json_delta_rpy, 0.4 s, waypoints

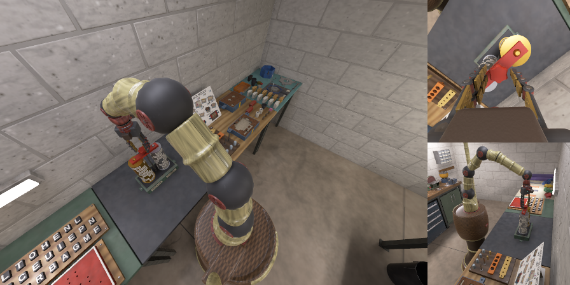R 625 38 323, -1 0 -100, 68 74 -1, 54. Base. Camera 27 134 961, 40 -48 -79, -77 -64 0

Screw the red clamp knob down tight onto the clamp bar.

{"arm": {"position": {"x": -0.1, "y": 0.2, "z": 0.3}, "rotation": {"roll": 0.0, "pitch": 0.0, "yaw": -0.3}, "grip": 0.22}, "base": {"forward": -0.1, "left": 0.0, "turn_left": 0.0}}
